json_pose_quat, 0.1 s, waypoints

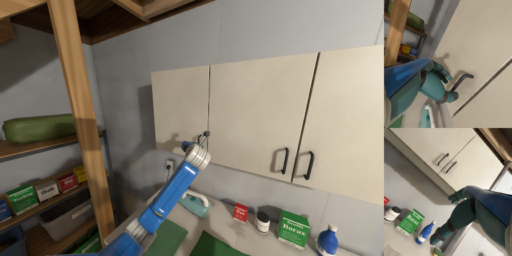R 490 -218 1215, 79 4 -62, 62 3 79, 96, tips 15 -12 123, 21 106 124, 4 106 125. L 687 329 1468, 95 -2 -31, -2 -100 0, 36, tips 15 -21 125, 21 -72 125, 4 -72 125. Base. Head 29 14. Camera 135 46 1716, 85 48 -24, 49 -87 0
{"right": {"position": [0.490, -0.218, 1.215], "rotation": [0.301, 0.620, 0.651, 0.318], "gripper": 0.096, "thumb": [0.015, -0.012, 0.123], "index": [0.021, 0.106, 0.124], "middle": [0.004, 0.106, 0.125]}, "left": {"position": [0.687, 0.329, 1.468], "rotation": [0.006, 0.809, -0.010, 0.588], "gripper": 0.036, "thumb": [0.015, -0.021, 0.125], "index": [0.021, -0.072, 0.125], "middle": [0.004, -0.072, 0.125]}, "base": [0.000, 0.000, 0.000], "head": [0.512, 0.241]}

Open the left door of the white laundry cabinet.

{"right": {"position": [0.489, -0.218, 1.215], "rotation": [0.300, 0.620, 0.650, 0.319]}, "left": {"position": [0.705, 0.328, 1.461], "rotation": [0.010, 0.806, -0.017, 0.592]}, "head": [0.498, 0.247]}
